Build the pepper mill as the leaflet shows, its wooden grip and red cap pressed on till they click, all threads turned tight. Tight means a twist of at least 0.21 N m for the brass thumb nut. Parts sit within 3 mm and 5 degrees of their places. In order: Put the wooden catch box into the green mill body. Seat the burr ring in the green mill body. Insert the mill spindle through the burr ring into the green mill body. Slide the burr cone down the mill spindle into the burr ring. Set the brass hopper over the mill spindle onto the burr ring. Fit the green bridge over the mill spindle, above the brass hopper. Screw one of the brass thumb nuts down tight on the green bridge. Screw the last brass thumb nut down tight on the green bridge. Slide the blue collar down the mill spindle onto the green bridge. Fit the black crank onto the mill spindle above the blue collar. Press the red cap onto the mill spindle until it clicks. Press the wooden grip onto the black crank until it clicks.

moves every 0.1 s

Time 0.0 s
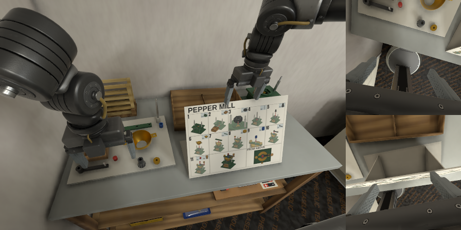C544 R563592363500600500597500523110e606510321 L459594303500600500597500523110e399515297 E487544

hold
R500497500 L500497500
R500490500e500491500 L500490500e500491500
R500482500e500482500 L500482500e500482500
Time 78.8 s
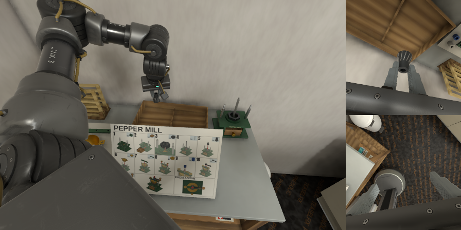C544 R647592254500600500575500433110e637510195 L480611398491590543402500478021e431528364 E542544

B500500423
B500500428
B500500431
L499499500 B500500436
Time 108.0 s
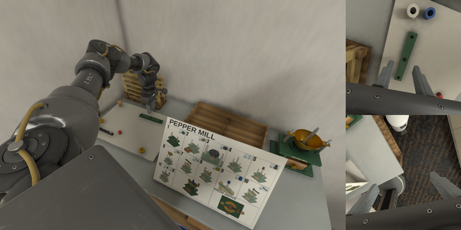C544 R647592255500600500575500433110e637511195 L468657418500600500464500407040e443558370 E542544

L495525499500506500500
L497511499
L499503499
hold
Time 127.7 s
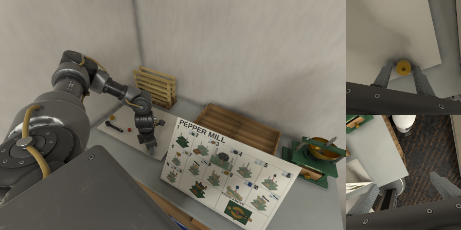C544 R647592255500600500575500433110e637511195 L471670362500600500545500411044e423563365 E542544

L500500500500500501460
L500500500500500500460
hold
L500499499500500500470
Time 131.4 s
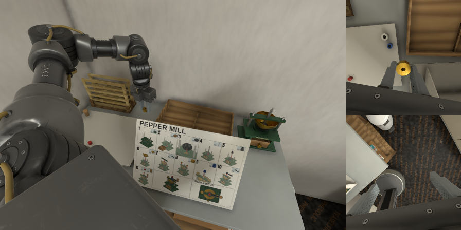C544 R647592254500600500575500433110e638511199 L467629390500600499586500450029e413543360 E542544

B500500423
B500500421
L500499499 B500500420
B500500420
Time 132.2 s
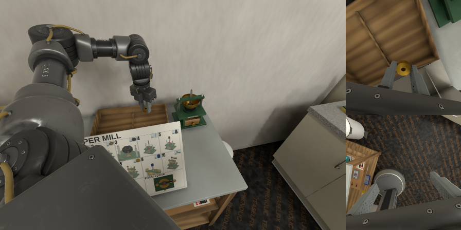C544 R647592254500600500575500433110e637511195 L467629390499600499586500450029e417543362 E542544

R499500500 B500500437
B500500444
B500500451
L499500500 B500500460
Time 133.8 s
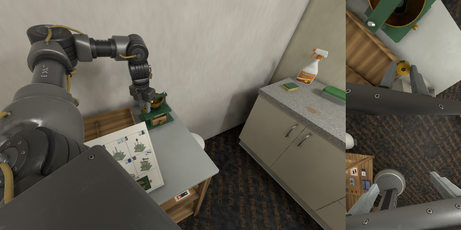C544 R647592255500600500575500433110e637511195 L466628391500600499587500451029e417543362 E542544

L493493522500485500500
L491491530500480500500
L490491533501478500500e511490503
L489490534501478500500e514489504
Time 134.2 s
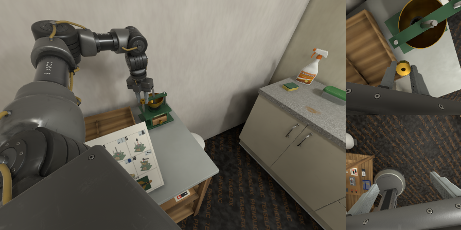C544 R647592255500600500575500433110e637511195 L462625404500600499598500479029e420541363 E542544

L490491533501479500500e516493505
L492500526501483500500
L494509517501489500500
L497508508501494501500
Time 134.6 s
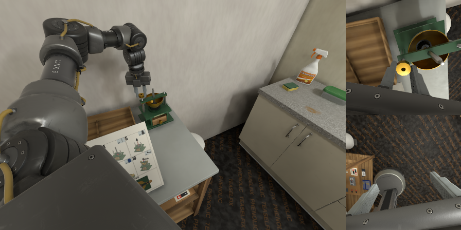C544 R647592255500600500575500433110e637511195 L459626414500600500600500501029e426540365 E542544

hold
L500499500500500500500
hold
hold
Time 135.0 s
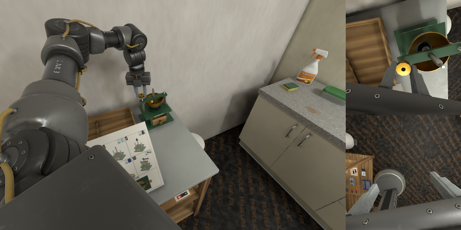C544 R647592255500600500575500433110e637511196 L459626414500600500600500502029e426541365 E542544

L500500499
L500501498
L500503498499500500500
L500505499
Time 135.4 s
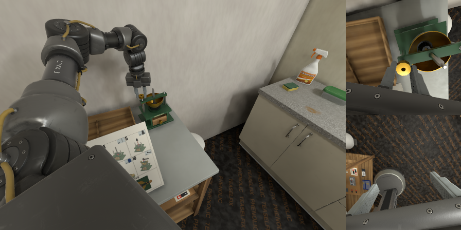C544 R647592255500600500575500433110e637511195 L459627413500600499600500502029e426541365 E542544

L501506500
L500506500
L500506500
hold
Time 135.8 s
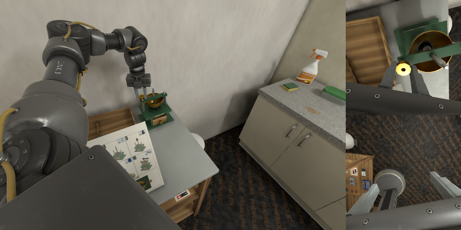C544 R647592255500600500575500433110e637511196 L459628414500600500600500502029e427542366 E542544

hold
hold
L500499501
L500494501
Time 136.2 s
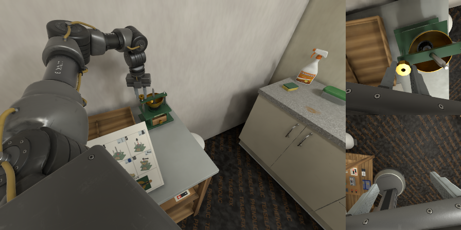C544 R647592255500600500575500433110e637511196 L459627413500600499600500502029e427542365 E542544

L500494501
hold
hold
hold
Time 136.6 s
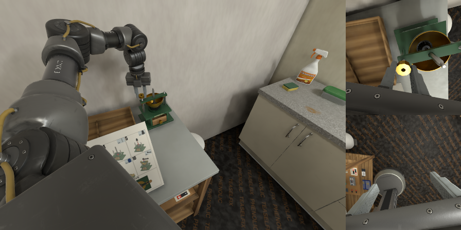C544 R647592255500600500575500433110e637511196 L459626414500600499600500502029e427541366 E542544

L500500500497500500500
L500501500494500499500
L500503501495500499500
L500504500
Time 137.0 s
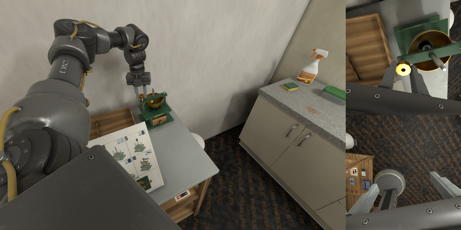C544 R647592255500600500575500433110e637511195 L459627414501600493600499502029e430542366 E542544

L500506499
L500506499
hold
hold
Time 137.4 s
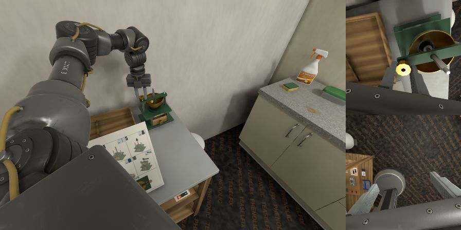C544 R647592255500600500575500433110e637511195 L459629414501600493600499502029e431543367 E542544

L500500500
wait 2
L500502500
L500504500500504500500
L500503500500525500500
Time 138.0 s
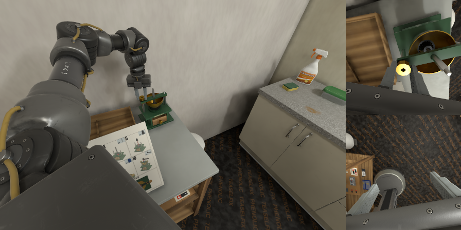C544 R647592255500600500575500433110e637511196 L459630414501600493600499501029e431543367 E542544

L500500499500546500500
L500500499500556500500e506489500
L500500500500558500500
L500500500500559500500
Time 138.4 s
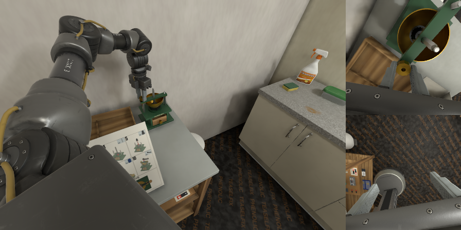C544 R647592255500600500575500433110e637511195 L459630414496600495572500430029e433540367 E542544

L500500500500559500500e497498499
L500500500500558500500e494502499
L500500500500558500500
L500500500500559500500e491502498
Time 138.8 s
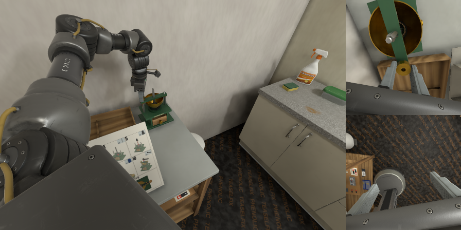C544 R647592255500600500575500433110e637511195 L459630414493600500493500400029e432539366 E542544

L500500500500559500500
L500500500500558500500e488502497
L501500499500558500500
L501500499500559500500e486505496
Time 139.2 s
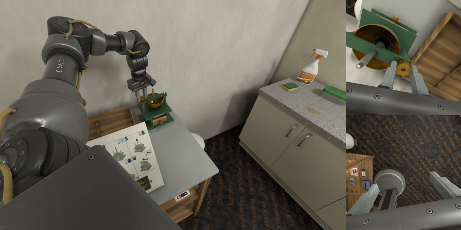C544 R647592255500600500575500433110e637511195 L459630414495600505425500434029e427540365 E542544

L501500499500559500500
L500500499500558500500
L501500499500558500500e490505497
L501500499500559500500
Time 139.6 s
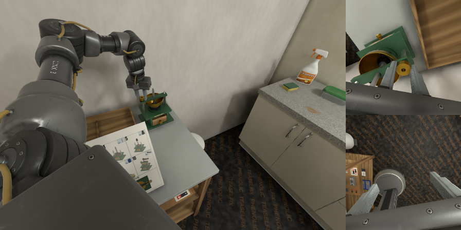C544 R647592255500600500575500433110e637511195 L459630414502600507404500526029e422542364 E542544

L501500499500558500500e496504499
L500500499500558500500
L500500499500558500500
L500500499500558500500e505501502
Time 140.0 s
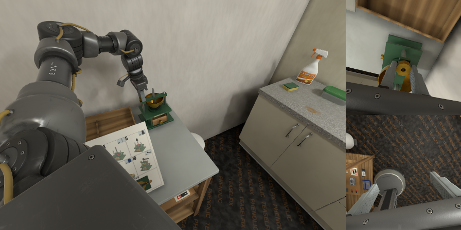C544 R647592255500600500575500433110e637511195 L459630414507600503458500591029e422542364 E542544

L500500499500559500500
L500500499500559500500
L500500499500554500510
L500500499500534500500
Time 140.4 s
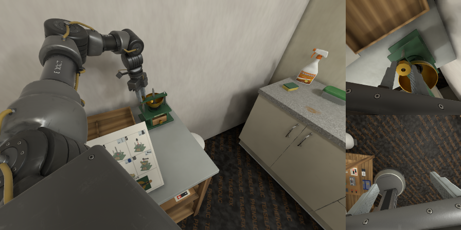C544 R647591255500600500575500433110e637511195 L459630414507600497541500591029e426541365 E542544

L500500499500512500500
hold
hold
hold
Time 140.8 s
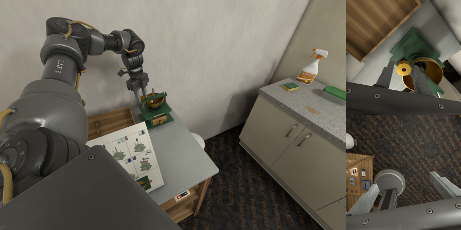C544 R647591255500600500575500433110e637511196 L459630414507600497551500586039e426540365 E542544

hold
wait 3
L501500500
hold
hold
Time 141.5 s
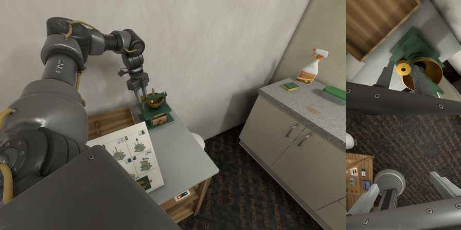C544 R647591255500600500575500433110e637511195 L460630414507600497551500586039e427541365 E542544

hold
L499499500501476504500
L498498500502452507500
L499499500501443506500
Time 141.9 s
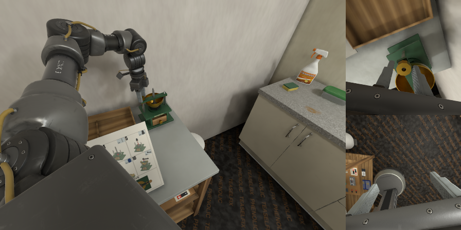C544 R647591255500600500575500433110e637511195 L459630414501600500507500600039e427541365 E542544

L500499500500442502500
L500500500500443500500
L499500500500442500500
L500500500500442500500e499503500
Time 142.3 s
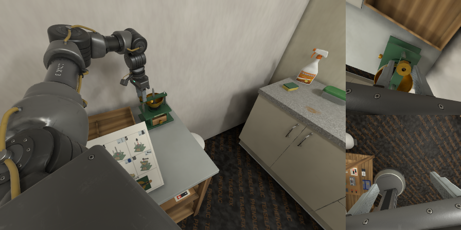C544 R647591255500600500575500433110e637511195 L459630414500600500428500570039e426544365 E542544

L500500499500443500500
L501499500500443500500e500499500
L500500500500442500500
L500500500500442500500e500500500
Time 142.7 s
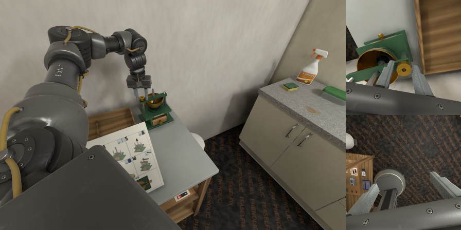C544 R647592255500600500575500433110e637511196 L459630414500600500400500490039e426545366 E542544

L499500500500442500500
L500499500500443500500e500500500
L500500499499442500500e501497500
L501500500500442500500
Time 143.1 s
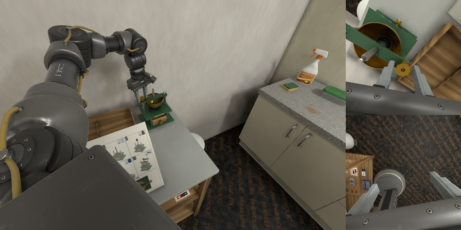C544 R647592255500600500575500433110e637511195 L459630414500600500443500418039e426545366 E542544

L500500500500442500500e500501500
L500500500500442500500e501497500
L500500500500442500500
L500500500500441500500e500500500
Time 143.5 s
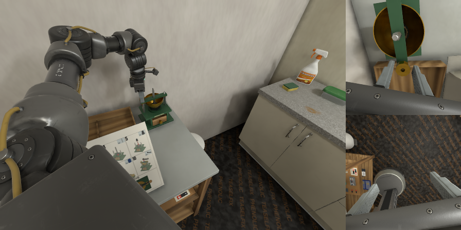C544 R647592255500600500575500433110e637511196 L459630414500600500526500403039e426545366 E542544

L500500499500442500500
L501499500500442500500e500500500
L500500500500443500500e501497500
L500500500500442499500
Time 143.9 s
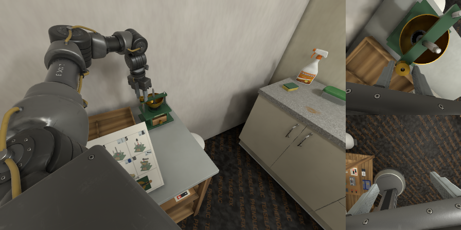C544 R647592255500600500575500433110e637511195 L459630414500600500590500457039e426545366 E542544

L500500499500442499500e500500500
L499500500500441500500
L500499500500446500483
L500500500500466500500
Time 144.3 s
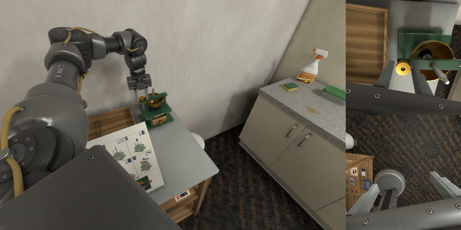C544 R647592255500600500575500433110e637511195 L459630414500600500593500536039e426546366 E542544

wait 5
L500500500500500500490
hold
hold
hold
hold
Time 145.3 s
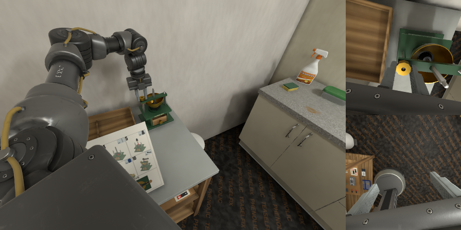C544 R647592255500600500575500433110e637511196 L459630414500600500592500540029e426546366 E542544

L500500500500524500500e502493500
L501500500500549500500
L501500500500558500500
L501500500500559500500
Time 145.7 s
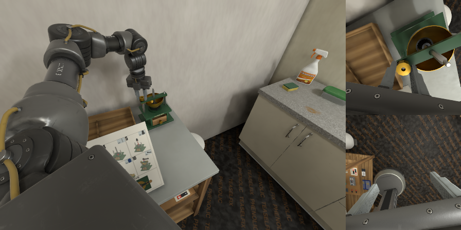C544 R647592255500600500575500433110e637511196 L459630414500600500596500473029e426544366 E542544

L501500500500558500500
L501500500500559500500e503492500
L501500500500559500500
L501500500500559500500
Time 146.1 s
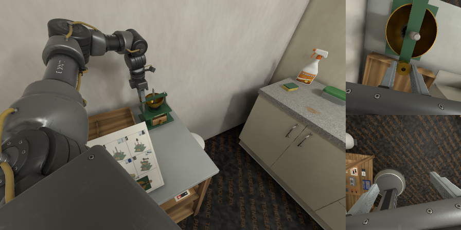C544 R647592255500600500575500433110e637511196 L459630414500600500540500408029e427541366 E542544

L501500499500559500500
L502500499500559500500
L502500499500558500500e499503500
L502500499500559500500
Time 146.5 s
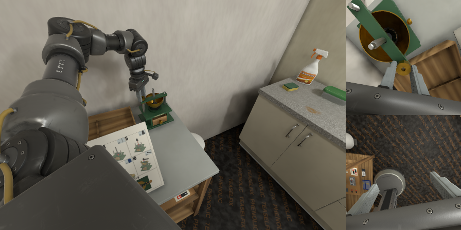C544 R647592255500600500575500433110e637511195 L459630414500600500455500411029e428540365 E542544

L502500499500559500500
L501500498500558500500e500499500
L501500498500559500500e498504500
L501500498500559500500
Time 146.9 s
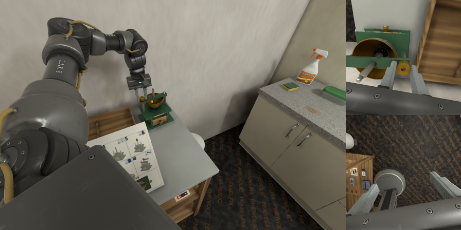C544 R647592255500600500575500433110e637511195 L459630414500600500402500479029e427541365 E542544

L501500498500558500500
L501500498500558500500e502500501
L501500498499559500500e501504501
L501500498500559500500
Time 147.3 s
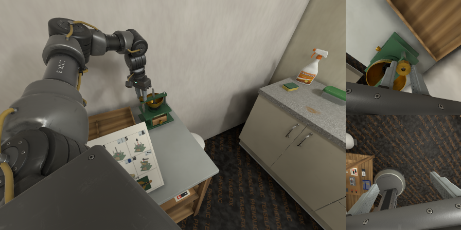C544 R647592255500600500575500433110e637511195 L459630414500600500421500562029e428541365 E542544

L500500498500558500500
L500500498500558500500e502500501
L500500499500559501500
L500500499500559500500e499502500
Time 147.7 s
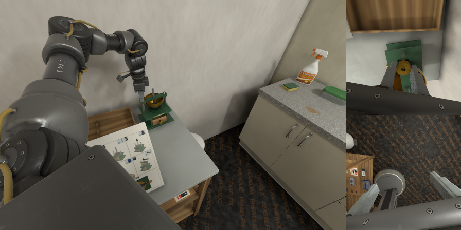C544 R647592255500600500575500433110e637511195 L459630414500600500498500600029e428540365 E542544

L500500499500559500500
L500500499500554500510
L500500499500534500509
L500500499500512500500
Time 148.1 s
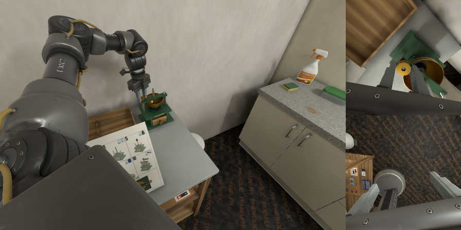C544 R647592255500600500575500433110e637511195 L459631414500600500557500582037e428540365 E542544

L500499500500502500500
hold
L500500500
hold
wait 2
